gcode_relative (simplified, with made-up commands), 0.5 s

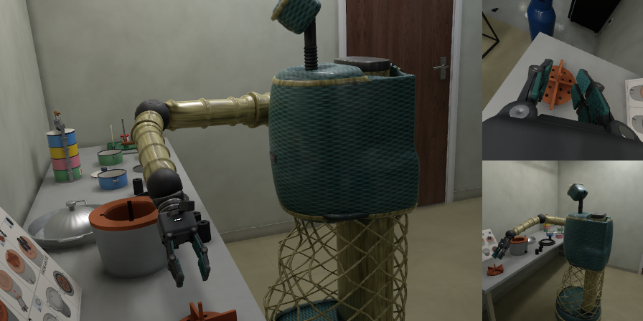R 578 554 128, -9 78 -62, 99 12 0, 45. Base. Camera 686 1503 639, -23 -93 -27, -96 26 -8

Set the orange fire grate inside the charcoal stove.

G91 G1 X0.0 Y1.7 Z-1.0 A0.4 B0.2 C0.7 S45.3
